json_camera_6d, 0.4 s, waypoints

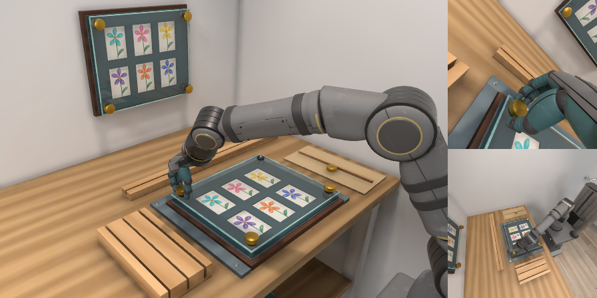R -94 93 832, -1 90 45, -56 -38 74, 25, tips 11 20 105, 20 58 105, 4 57 104. Base. Camera 511, 2 -89 -45
{"arm": {"position": [-0.094, 0.093, 0.832], "rotation": [-0.831, 0.240, -0.501, -0.556, -0.376, 0.742], "gripper": 0.025, "thumb": [0.011, 0.020, 0.105], "index": [0.020, 0.058, 0.105], "middle": [0.004, 0.057, 0.104]}, "base": [0.000, 0.000, 0.000]}

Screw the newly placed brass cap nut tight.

{"arm": {"position": [-0.095, 0.091, 0.832], "rotation": [-0.059, 0.454, -0.889, -0.998, -0.042, 0.044], "gripper": 0.028, "thumb": [0.010, 0.018, 0.104], "index": [0.020, 0.060, 0.105], "middle": [0.004, 0.057, 0.104]}, "base": [0.000, 0.000, 0.000]}
